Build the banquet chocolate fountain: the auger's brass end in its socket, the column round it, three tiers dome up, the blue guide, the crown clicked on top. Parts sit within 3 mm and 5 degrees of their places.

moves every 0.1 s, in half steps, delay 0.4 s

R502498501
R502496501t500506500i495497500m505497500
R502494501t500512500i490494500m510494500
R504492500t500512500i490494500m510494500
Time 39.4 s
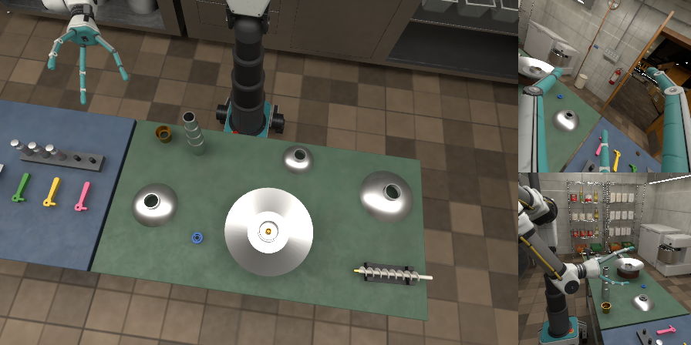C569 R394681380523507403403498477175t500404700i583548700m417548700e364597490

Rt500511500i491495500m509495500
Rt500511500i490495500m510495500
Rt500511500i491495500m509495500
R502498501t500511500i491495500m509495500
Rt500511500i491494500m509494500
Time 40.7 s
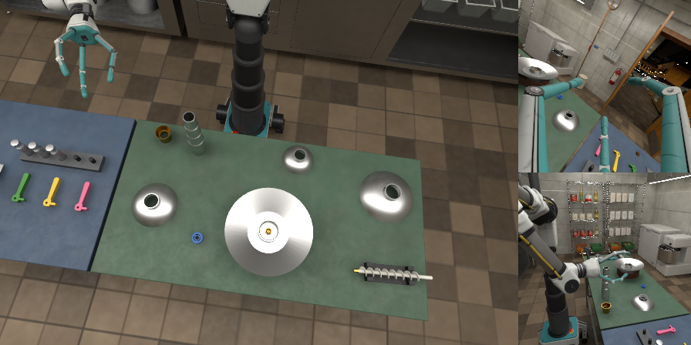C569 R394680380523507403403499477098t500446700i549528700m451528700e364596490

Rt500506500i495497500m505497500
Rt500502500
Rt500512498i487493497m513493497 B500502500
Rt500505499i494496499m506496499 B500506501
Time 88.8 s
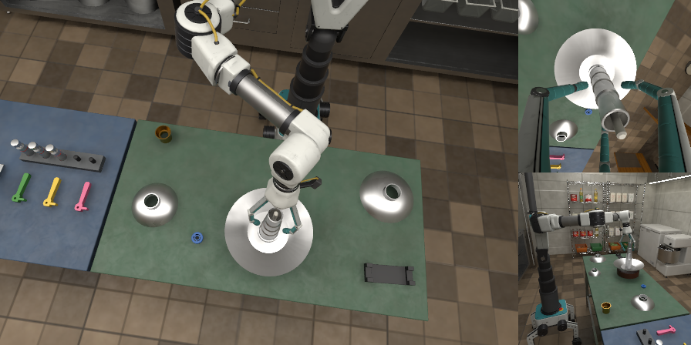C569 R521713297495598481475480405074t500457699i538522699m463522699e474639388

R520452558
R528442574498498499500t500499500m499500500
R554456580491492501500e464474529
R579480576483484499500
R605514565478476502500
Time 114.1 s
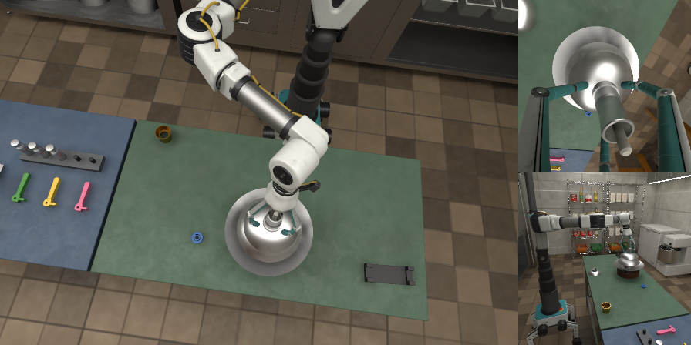C569 R521717296494598481475481405073t500457700i537522700m463522699e474643387

R541508612474484505500t500505500i495497500m504498500e424508553
R543542617468480504500t500501500i499499500m501499500
R547568618466476503500t500507499i491495498m508495499
R548582619471472503500t500502500i498499500m502499500
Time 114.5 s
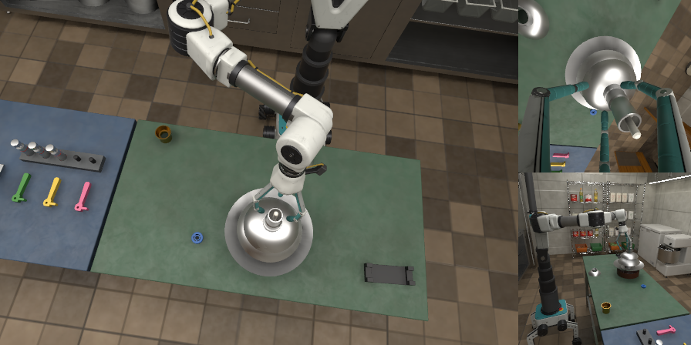C569 R524710306494598480476479405069t500460700i535520700m465521699e470639390

R551586618477470504500t500505499i493497499m506497499e457556536
R551586618486470503500t500498501i503502501m498501501e472554525
R552584616495470502500e482550518
R551586614504472502500e489548511
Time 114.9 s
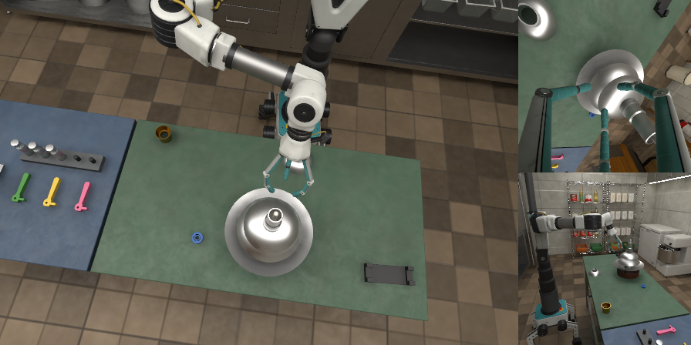C569 R530716323494592462487462409054t500466699i528516699m471517699e458641398

R550584611510472502500t500499500
R549584608518472503500
R547580606524472504500
R545578601531472504500
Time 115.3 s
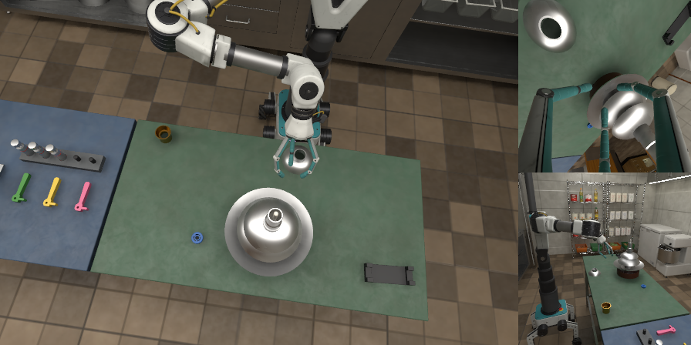C569 R538730341500589454502454411058t500465700i530518700m470517700e453650403

R540568588532476502500e519516484
R531552567529482503500e519510484
R520534545521488502500e513504490
R514518525e507500494
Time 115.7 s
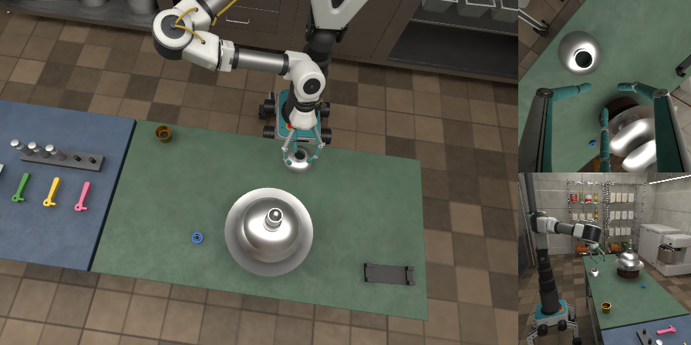C569 R545743358504593463517463409059t500464700i531518700m469518700e454657402

hold
hold
hold
R501512503502500501500
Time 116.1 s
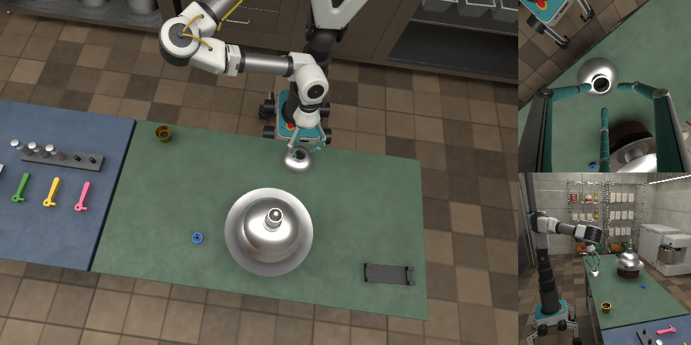C569 R550752369506597477526477406059t500464700i531518700m469518700e458660399

R502528501
R503546499
R503556497
R504556500
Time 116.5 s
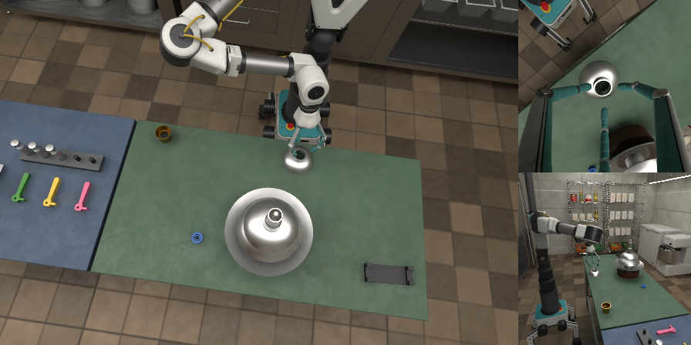C569 R550753370506598479527478406059t500464700i531518700m469518700e459660398

R504548500t500503500i497498500m503499500
R504534502t500506500i495497500m505497500
R502520501
Rt500506500i495497500m501500500
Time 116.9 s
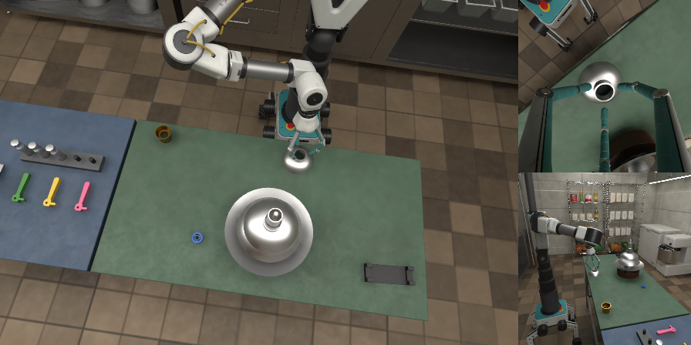C569 R551760370506598480527479406059t500464700i531518700m469518700e460663398

Rt500505500i495497500
Rt500505500i499500500
Rt500505500
Rt500505500
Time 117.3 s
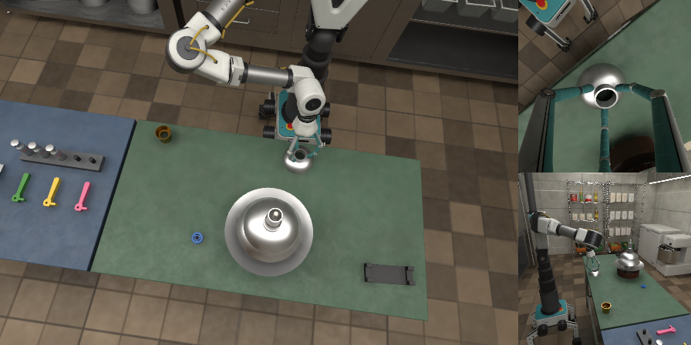C569 R551765370506598480527479406049t500470700i526515700m472516700e461667398

Rt500505500
Rt500505500
Rt500505500
Rt500505500
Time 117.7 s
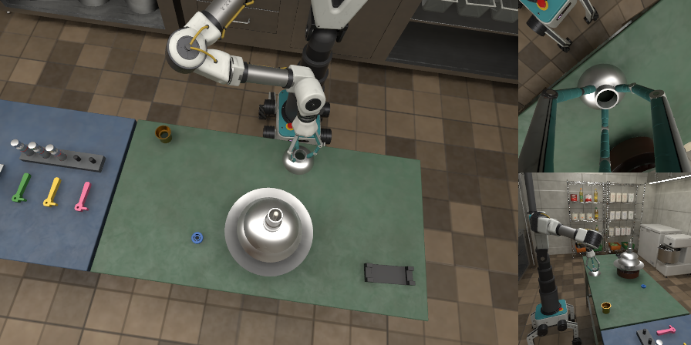C569 R551765370506598480527479406047t500473700i526516700m472517700e461667398

Rt500505500m501499499
Rt500503499i495496498m505496498
Rt500510497i483489495m517489496
Rt500518494i473484491m527484492
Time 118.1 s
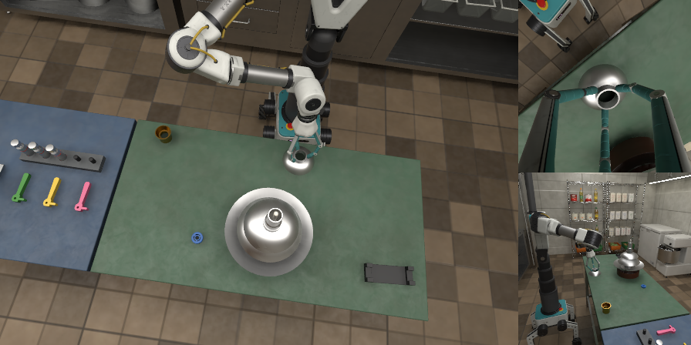C569 R551765370506598480527479406045t500478699i526516700m471518700e461667398

Rt500520493i470484489m530483490
R502494501
R502484501500500500500i470486490
R502462501m530483490
R502434501e486458503
R500404500e483440504
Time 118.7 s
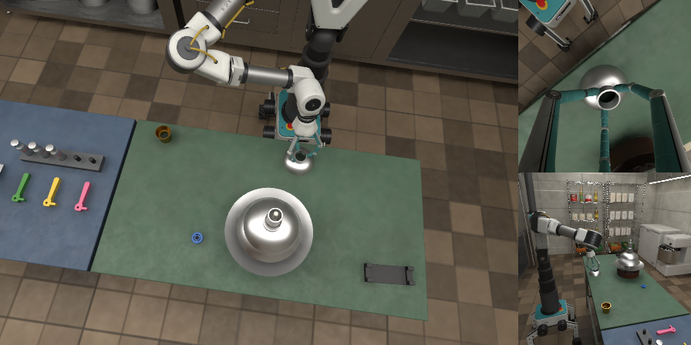C569 R551766370506598480527479406040t500482698i525513699m472516699e461668398

R499376493i470487490m531485490e478420506
R495360485500500500500e478414511
R491354475e479408513
R484358459e477410519
